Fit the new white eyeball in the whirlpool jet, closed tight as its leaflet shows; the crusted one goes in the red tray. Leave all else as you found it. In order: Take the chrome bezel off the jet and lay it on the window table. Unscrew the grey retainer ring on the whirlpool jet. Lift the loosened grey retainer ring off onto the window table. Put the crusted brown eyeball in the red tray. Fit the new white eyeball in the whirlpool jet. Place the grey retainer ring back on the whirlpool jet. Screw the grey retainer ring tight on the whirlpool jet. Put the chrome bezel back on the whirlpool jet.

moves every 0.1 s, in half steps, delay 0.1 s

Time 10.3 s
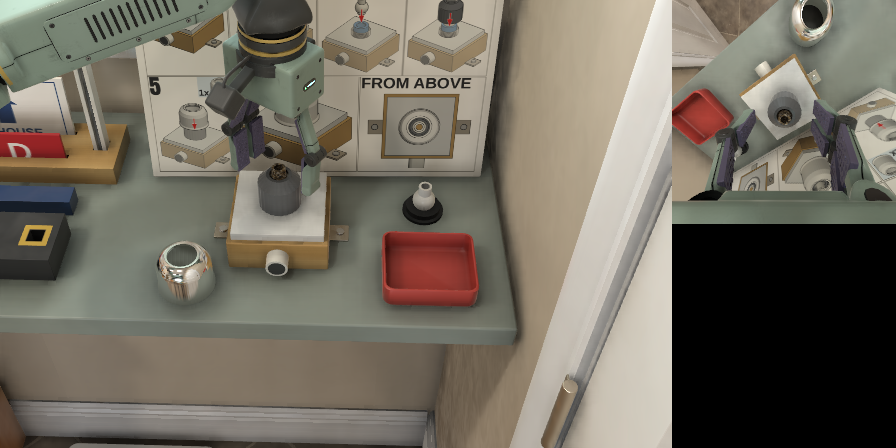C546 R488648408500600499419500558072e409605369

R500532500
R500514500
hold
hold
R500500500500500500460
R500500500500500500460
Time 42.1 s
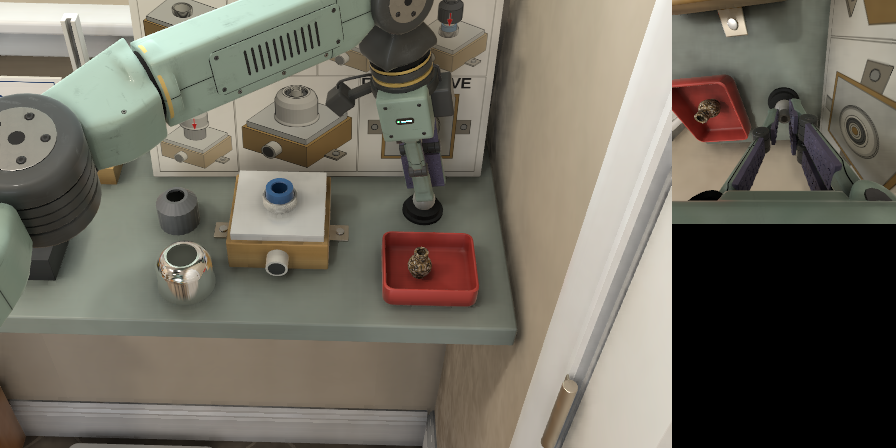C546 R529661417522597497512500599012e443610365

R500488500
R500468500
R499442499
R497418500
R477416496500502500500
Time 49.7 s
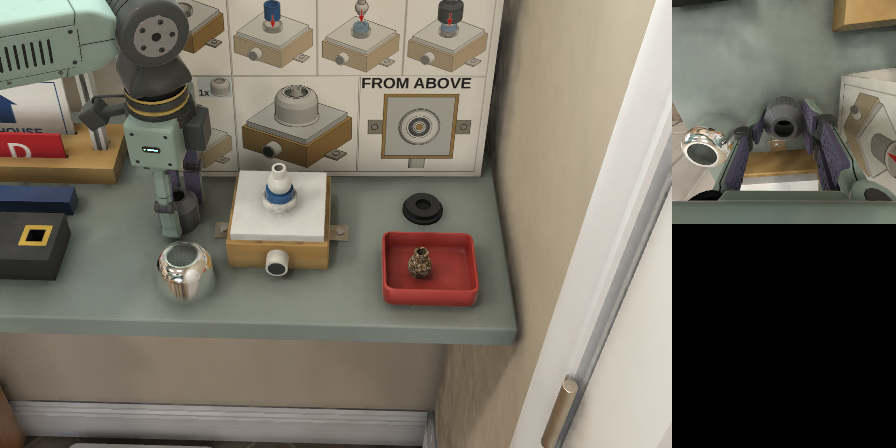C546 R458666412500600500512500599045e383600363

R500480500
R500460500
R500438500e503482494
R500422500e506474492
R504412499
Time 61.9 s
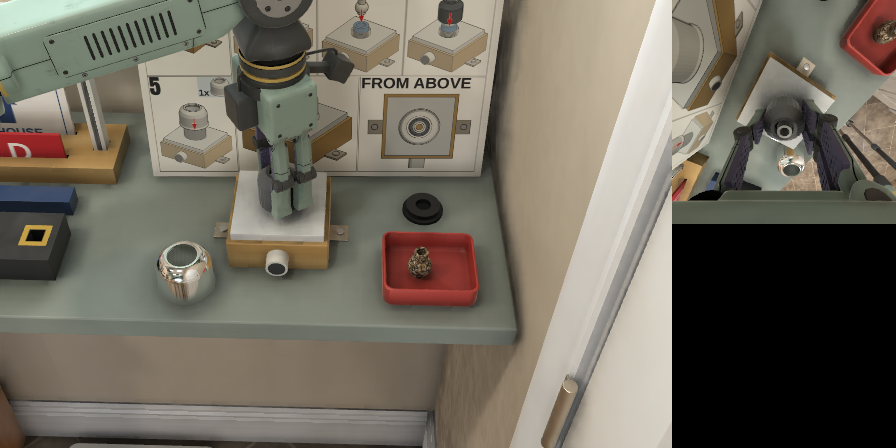C546 R488653408500600500542500409044e407606370

R500500500500604500500
R500500500500606500500
R500500500500604500500
R500500500500606500500
R500500500500604500500
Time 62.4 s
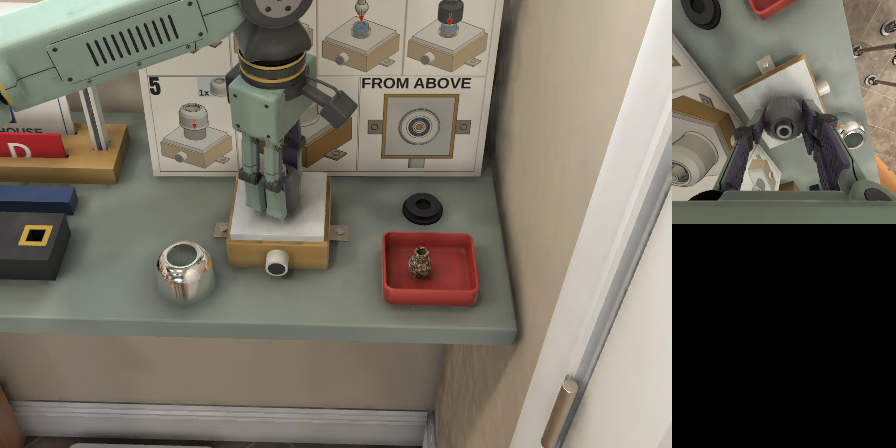C546 R488653408500600500445500416044e408609370

R500500500500604500500
R500500500500604500500
R500500500500606500500e497490497
R500500500500606500500
R500500500500594500500
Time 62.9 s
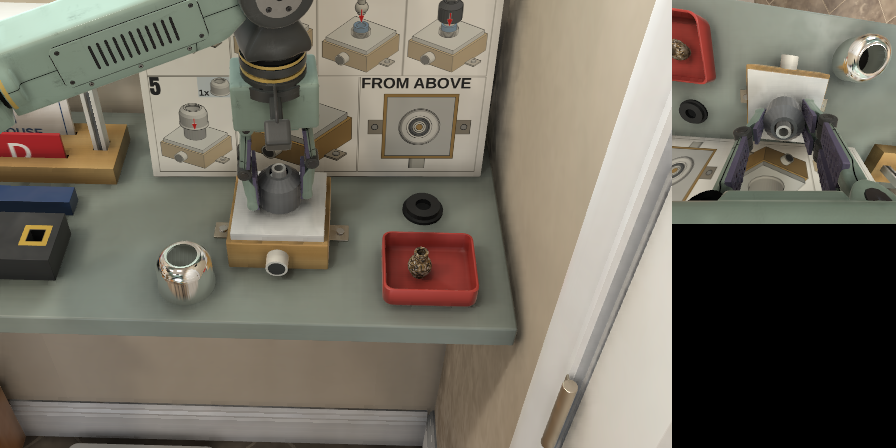C546 R488653408500600500401500511044e408610370

R500500500500580500500
R500500500501556499500
hold
R500500500500506500500
hold
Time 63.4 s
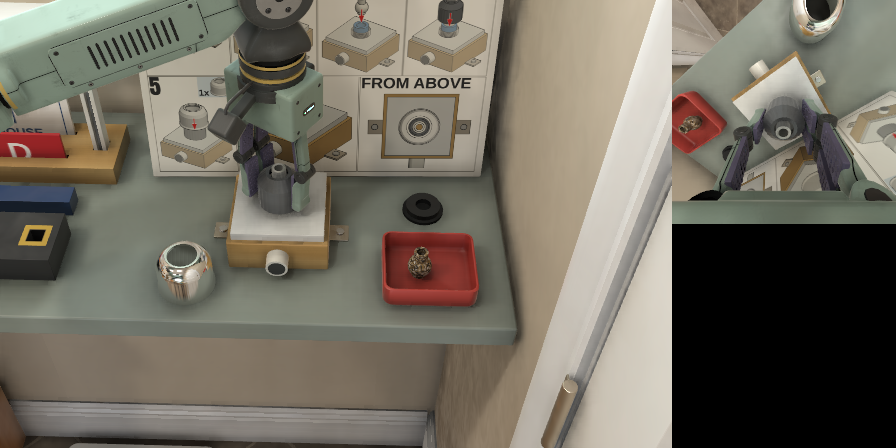C546 R488653408500600500419500558044e408611371

hold
R500500500500498500514
R500500500500498500511
R500500500500500500500
hold
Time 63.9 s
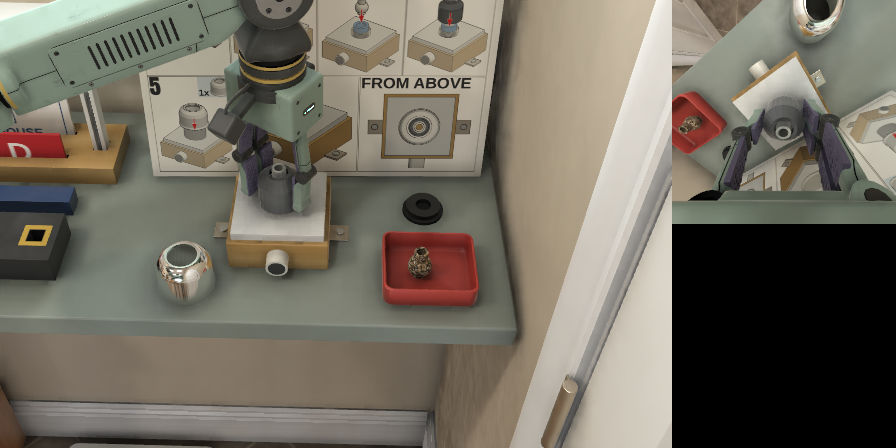C546 R488653408500600500418500558051e408611371

hold
hold
R500500500500486500500
R500500500500460500500
R500500500500432500500
R500500500500410500500
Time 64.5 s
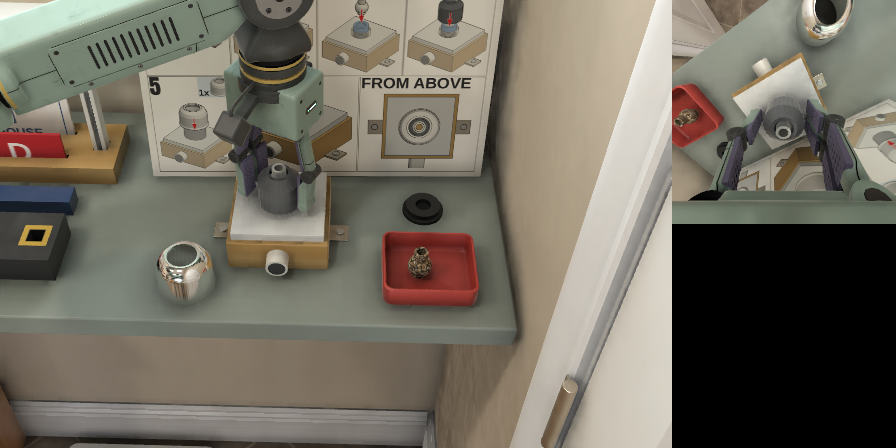C546 R488653408500600500411500546055e408610370

R500500500500398500500
R500500500500394500500
R500500500500394500500
R500500500500398500500
R500500500500396500500
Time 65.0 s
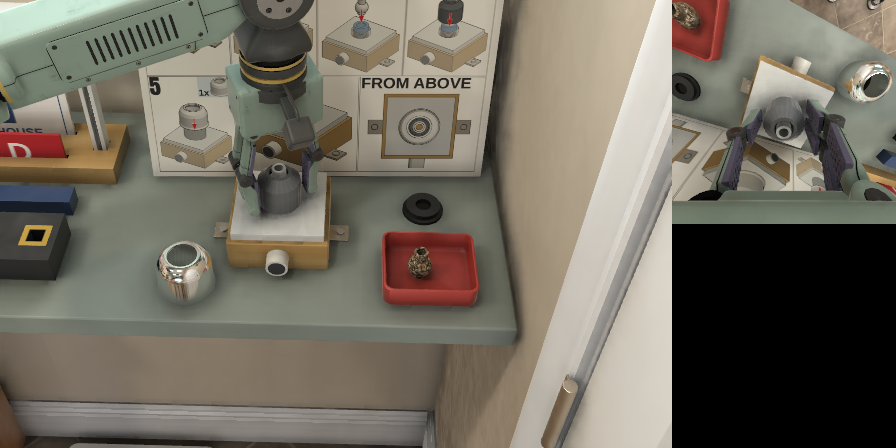C546 R488653408500600500415500447055e408607370

R500500500500396500500
R500500500500396500500
R499500501500396500500
R500500500500396500500
R500498500500396500500
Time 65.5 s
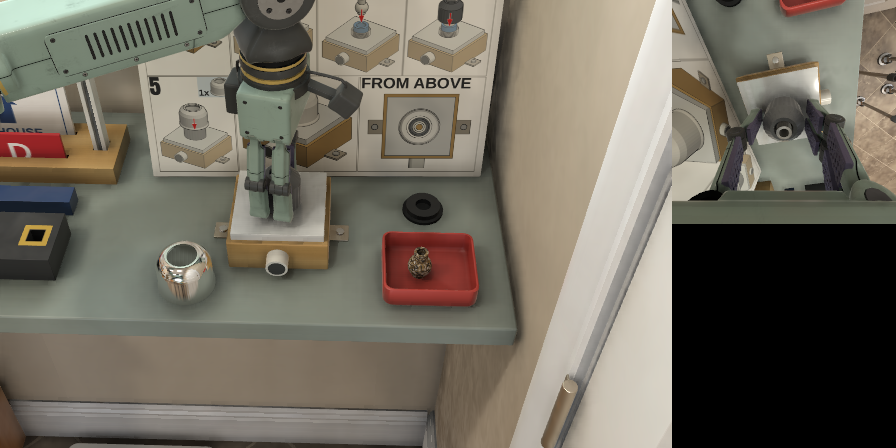C546 R488653408500600500489500401055e407604369

R500500500500396500500
R500500500500396500500
R500500500500394500500
R500498500501394499500
R500500500500396500500
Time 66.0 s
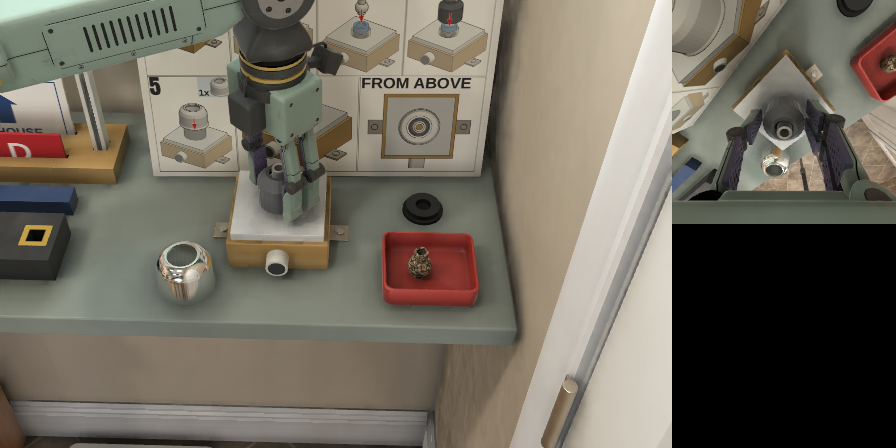C546 R488653408500600500578500437055e408600368

R500500500500394500500
R500500500500398500500
R499500499500396500500e499502501
R500500500500394500500
R500502500500396500500
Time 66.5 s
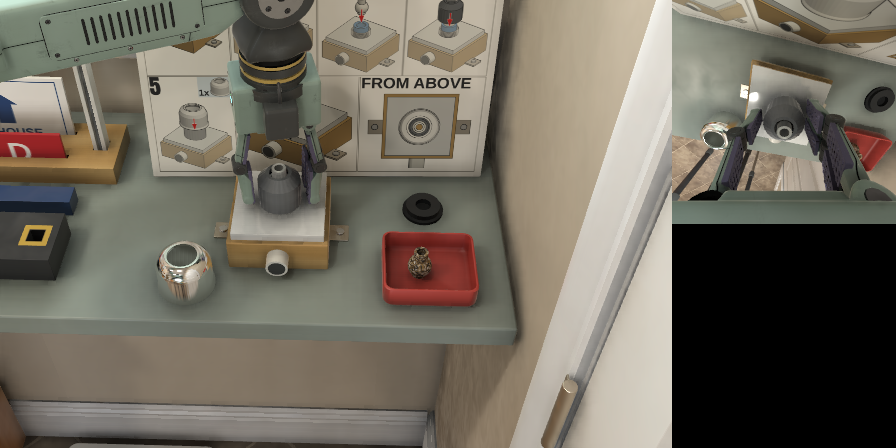C546 R488653408500600500591500540055e408597367

R500498500500398500500e500504500
R500500500500396500500
R499502501500404500500
R500498500500422500500
R501498499499448499500
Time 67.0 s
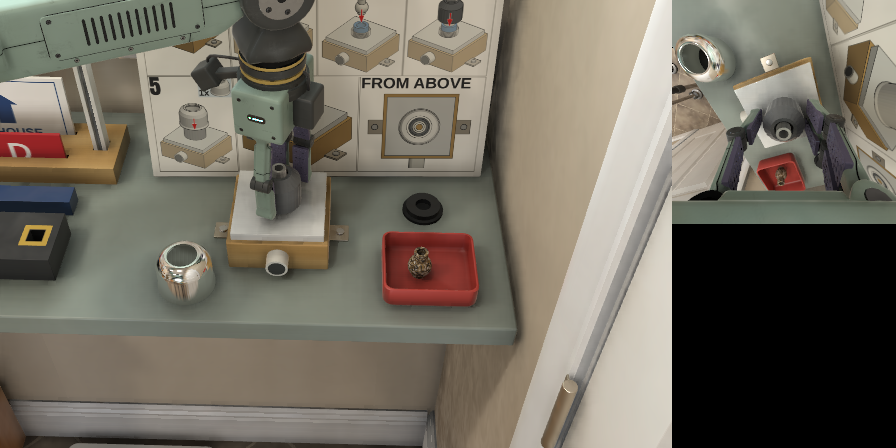C546 R488653408500600500528500596055e408595366

R500500500500474500500
hold
hold
R500500500500502500483
hold
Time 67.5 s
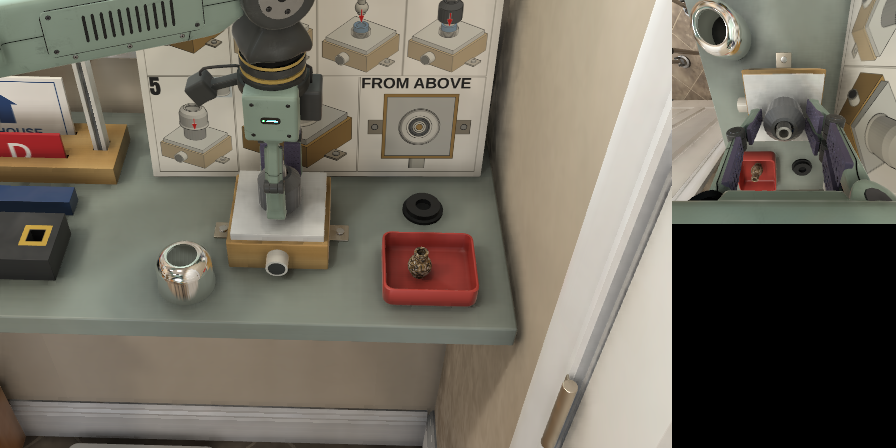C546 R488653408500600500503500600055e408594365

hold
hold
hold
hold
R500500500500504500500
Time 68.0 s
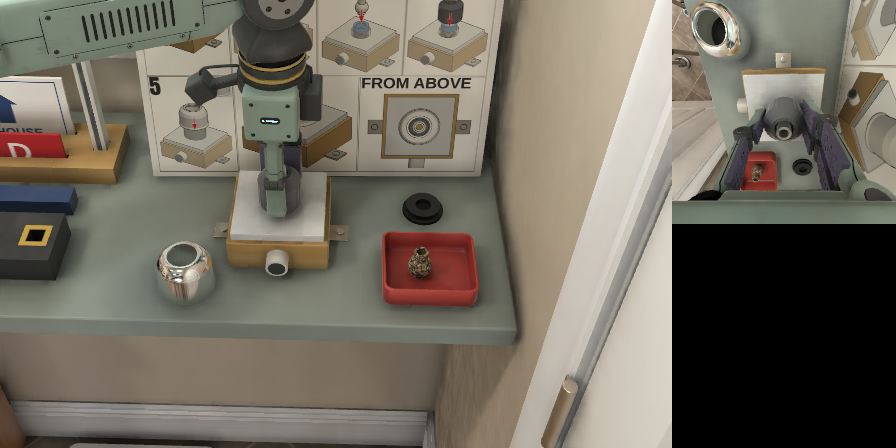C546 R488653408500600500504500600045e408594365

R500500500500526500500
R500500500500554500500
R500500500500580500500
R500500500500594500500
R500500500500604500500
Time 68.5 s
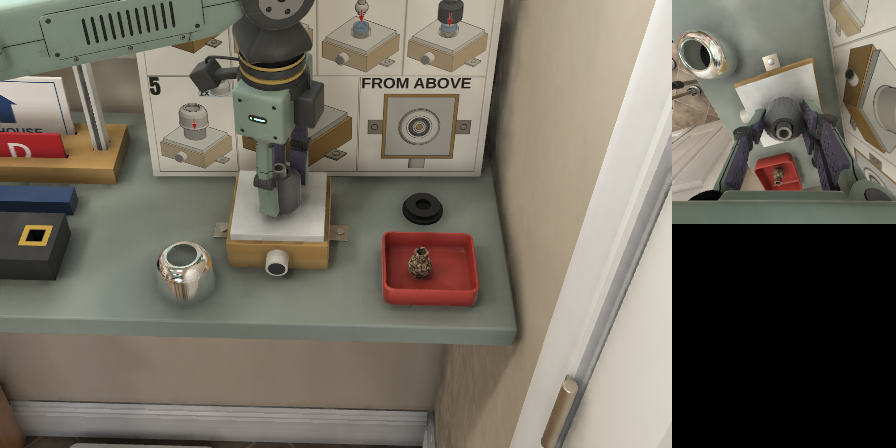C546 R488653408500600500540500592045e408596366

R501500499500604500500
R501500499500606500500
R501500499500606500500
R500500500500606500500
R500500500500602500500
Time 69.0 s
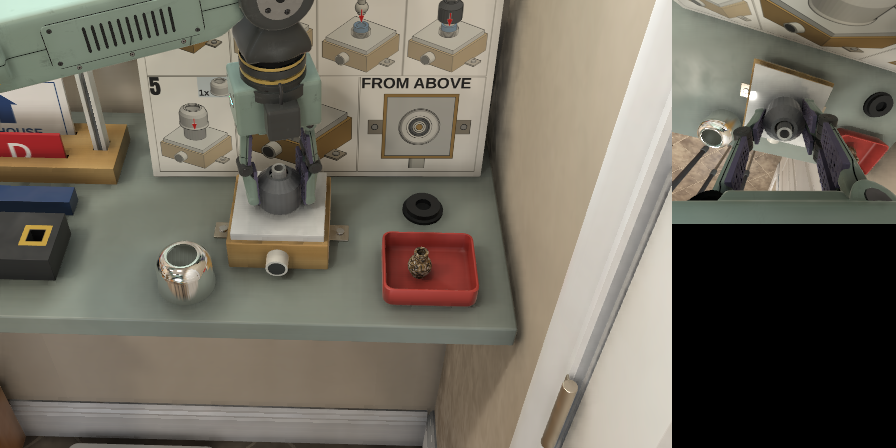C546 R488653408500600500599500516045e407601368

R500500497500602500500
R500500497500604500500
R499500499500604500500
R499500499500604500500
R499500499499604501500
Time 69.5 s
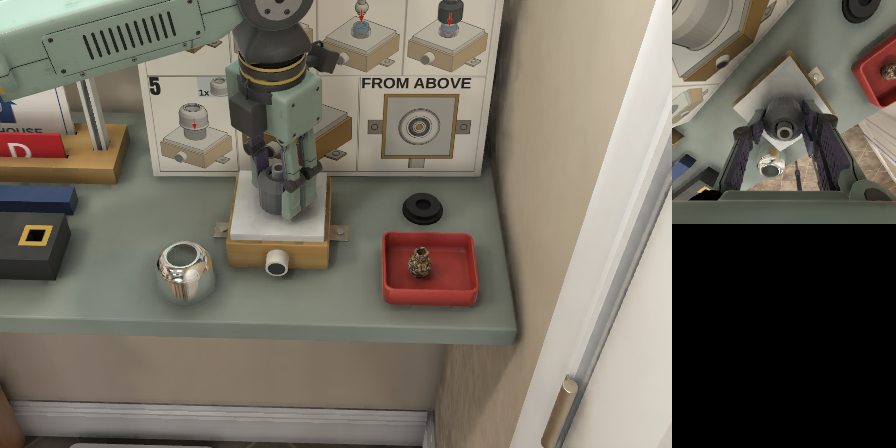C546 R488653408500600500568500427045e407605369

R499500499500602500500
R499500499500602500500
R499500499501604501500
R499500499501604501500
R499500499501602501500
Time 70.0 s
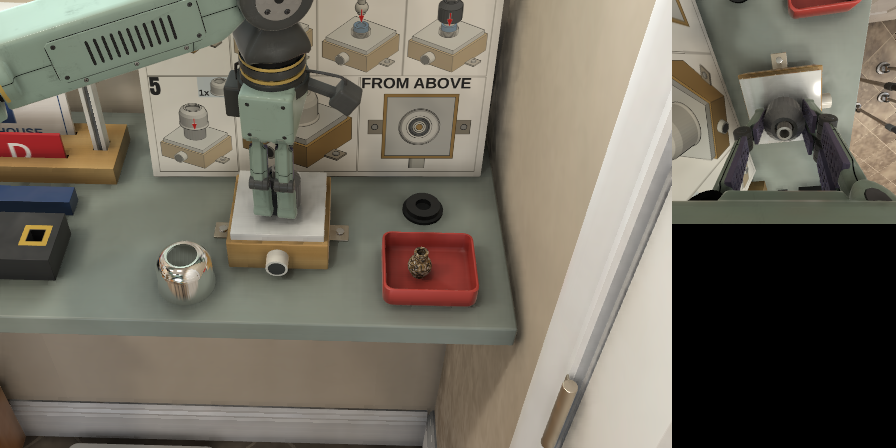C546 R488653408501600500476500403045e407608370

R499500499501602501500
R499500501501606501500
R499500501500606500500e500516503
R499500501500598500500
R499500501500578500500
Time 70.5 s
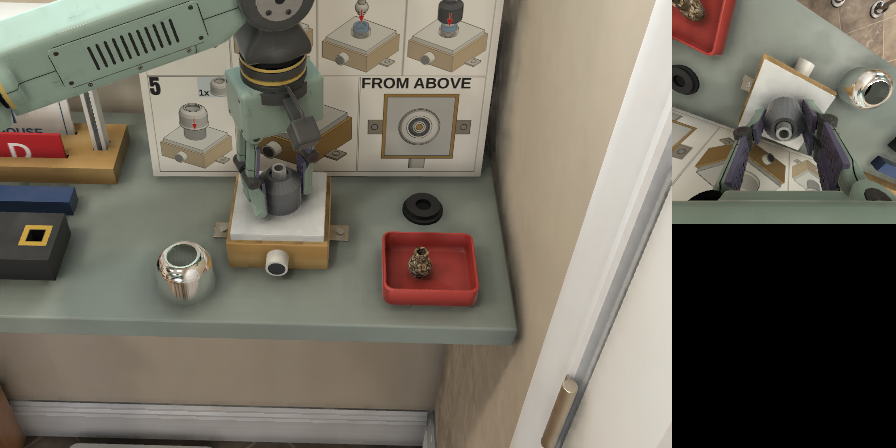C546 R488654408500600500406500467044e408611371

R500500500500558500500
R500500500500546500500
R499500501500546500500e496482496
R499500501500546500500
R499500501500546500500
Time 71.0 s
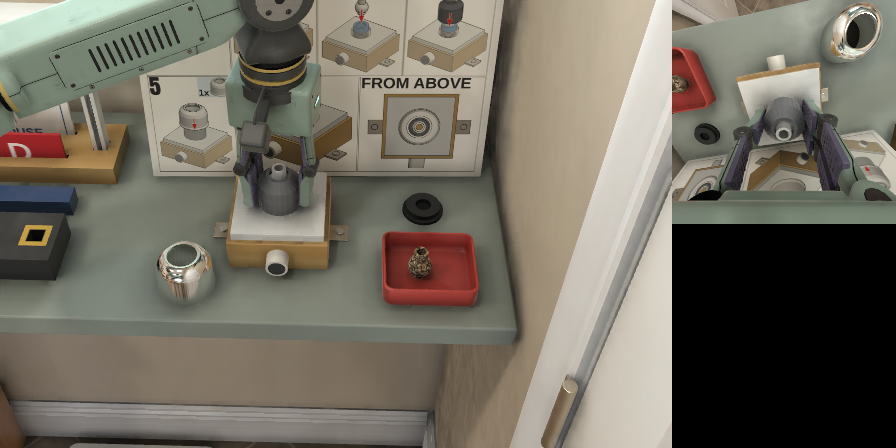C546 R488654407500600500404500528044e408610370

R499500501500546500500
R501500501501542499500
R501500501501528499500
R501500501500512500504
hold
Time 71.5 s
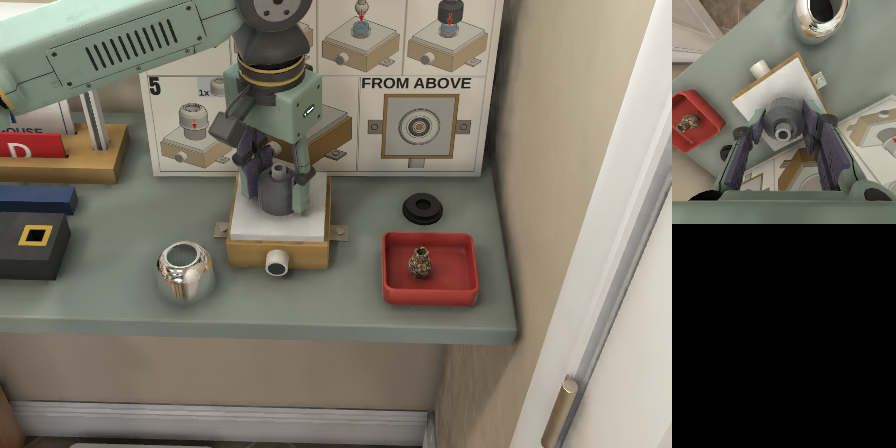C546 R488654408500600500417500556045e407610370

hold
hold
hold
R500500500500504500531
hold
hold
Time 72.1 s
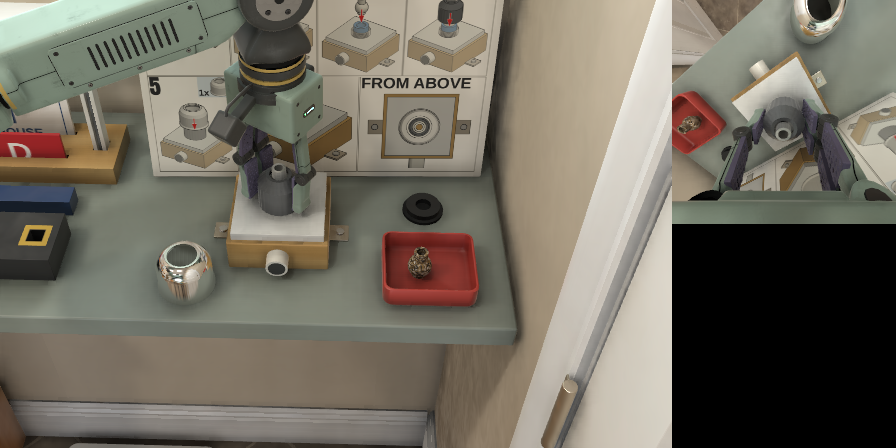C546 R488654408500600500418500558048e408610370

hold
hold
hold
R500490500
R500470500
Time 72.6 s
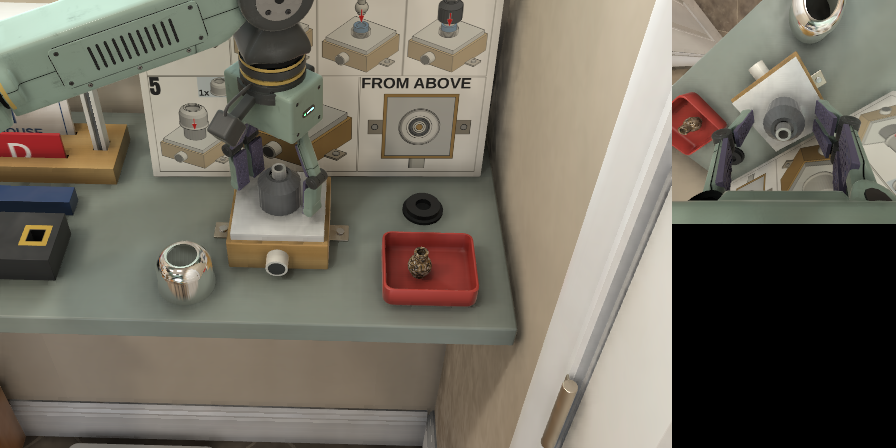C546 R488654408500600500419500558076e408610370

R499444499
R494420497501498499500
R474428481500492500500
R445464458500484500500
R426500444500480500500
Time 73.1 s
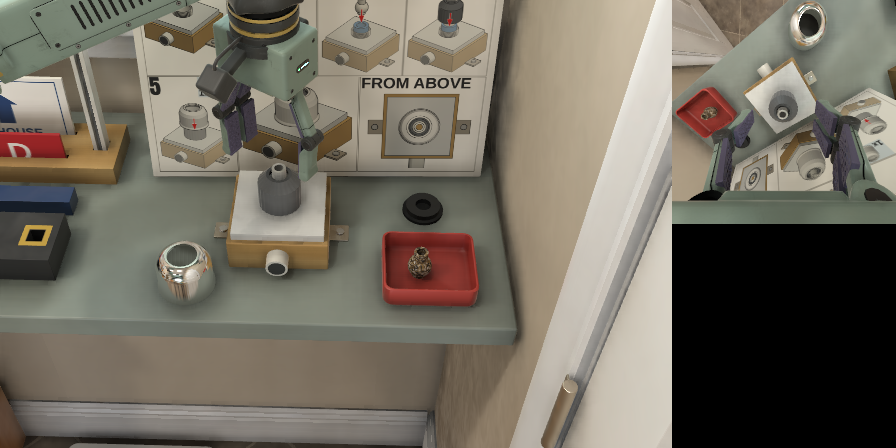C546 R486639406500600500417500556076e407603369

R419516439500478500500e402498482
R424530445499480501500e405482471
R437544453499482501500e419490472
R453552464497486500500e443510482
R478550482e469518493
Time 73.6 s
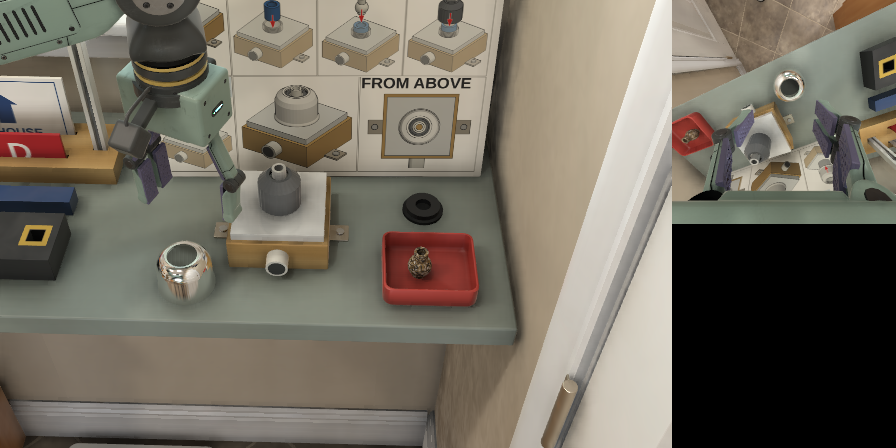C546 R465645390500600502408500539076e379602362

R493534496
R499514499499500501500
hold
R500500500
hold
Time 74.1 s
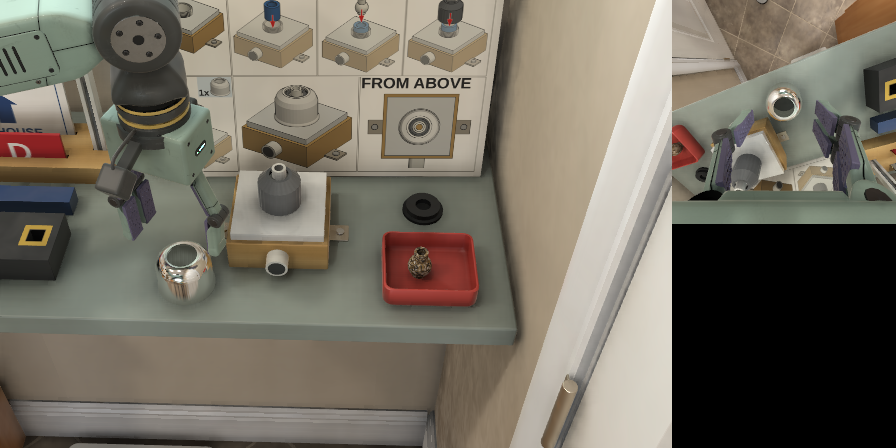C546 R463651389500600500407500537076e378603362

R500510500
R500528500
R500544500
R500554500
R500554500
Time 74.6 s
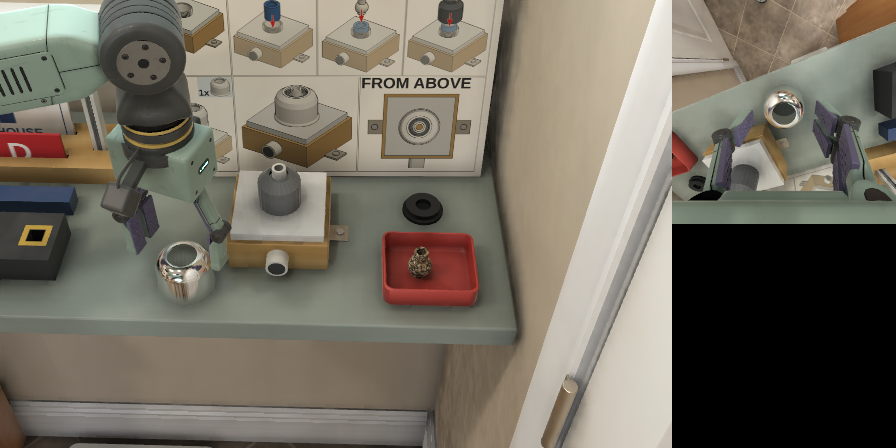C546 R463660389500600500407500538076e377607363

R500544500
R500528500
R500512500
R500502500
hold
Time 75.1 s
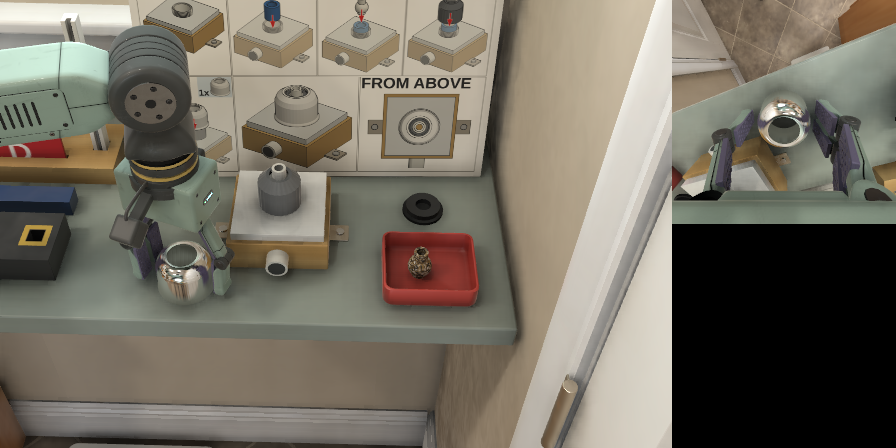C546 R463666389500600500407500538076e377611363

hold
R500500500500500500460
R500500500500500500460
R500500500500500500460
R500500500500500500460
R500500500500500500460
R500500500500500500490
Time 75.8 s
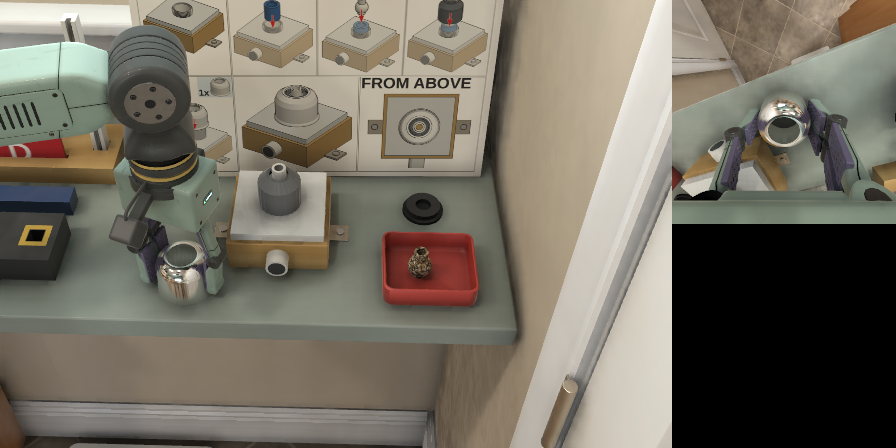C546 R463666389500600500407500538058e376611363

R500500500500500500490
R500500500500500500490
R500490500
R500472500
R500448500
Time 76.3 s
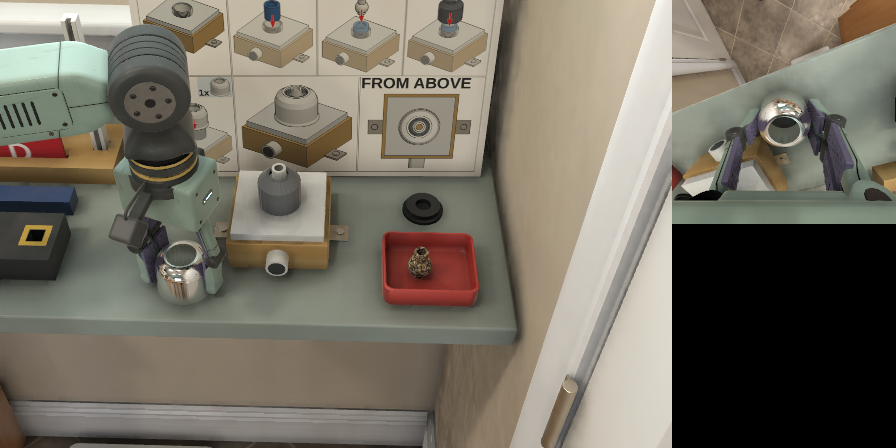C546 R463666389500600500407500538057e377610363

R500426500
R501412501
R507406504500498500500
R525420518499494501500
R552444539499490501500
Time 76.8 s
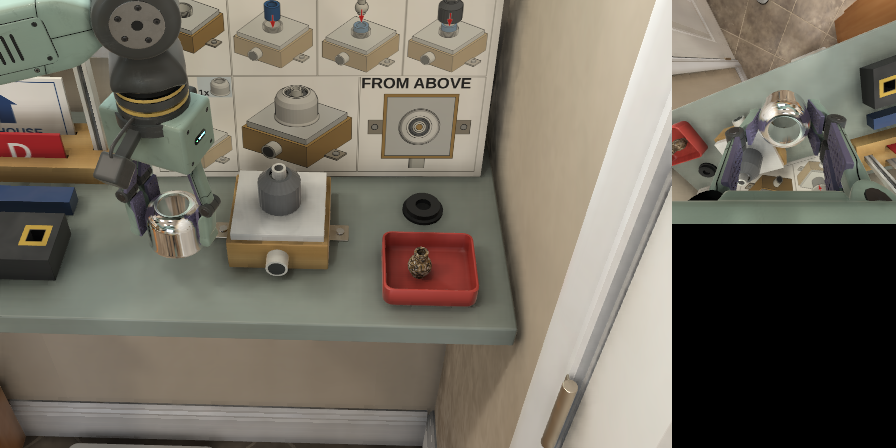C546 R464645389500600501407500537057e379601362

R572464553500486500500
R574476556501486499500
R572486553503486500500
R566498550503486500500
R550514538503490500500
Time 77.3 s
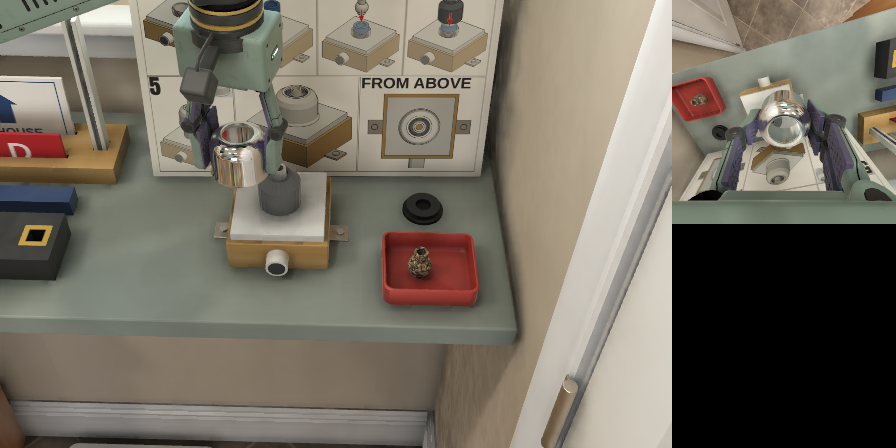C546 R483635404500600499403500524057e406596366

R528528521
R507528507
R500516503501498499500
R500504500
hold
